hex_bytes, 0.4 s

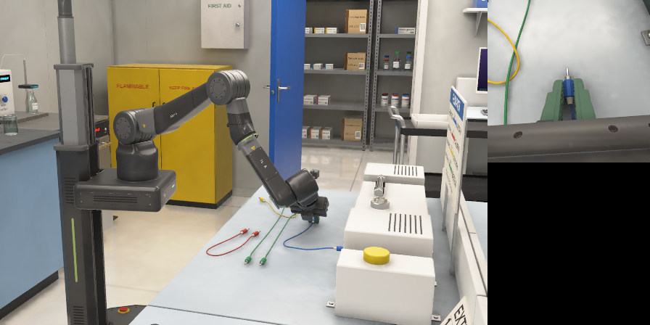R 228 582 1725, 25 69 68, 94 0 -34, 12. Base. Camera 598, 0 22 97, 100 -1 0

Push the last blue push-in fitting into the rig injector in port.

8B483166276C804897FF8800800800
